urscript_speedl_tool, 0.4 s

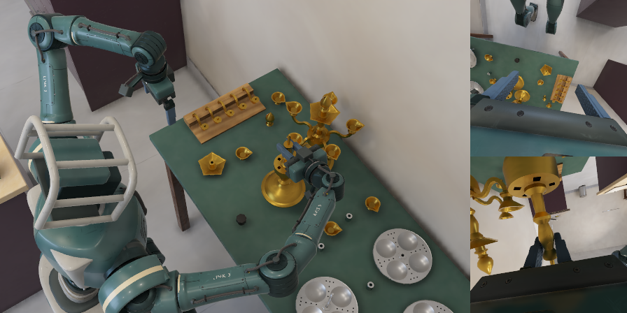R 138 1349 851, -53 29 80, -83 1 -55, 23. L -195 1162 858, 0 100 0, -54 0 84, 110. Base. Camera 2403, 0 86 52, 100 0 0

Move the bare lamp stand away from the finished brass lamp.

speedl(in_tool([-0.026, 0.145, 0.077, -0.34, 0.00, -0.08]), a=5) # right
rq_move(255) # right
speedl(in_tool([0.000, 0.000, 0.000, 0.00, 0.00, 0.00]), a=5) # left
rq_move(0) # left
set_base([0.000, 0.000, 0.000])
